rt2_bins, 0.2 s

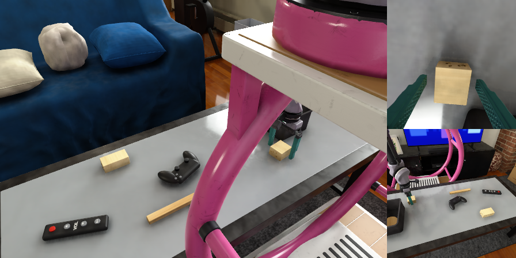R -115 -396 27, 0 0 -100, 12 -99 0, 80. Camera 495 37 662, -39 -68 -62, -86 51 -1

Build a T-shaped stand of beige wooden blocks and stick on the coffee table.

0 129 128 124 128 128 128 0
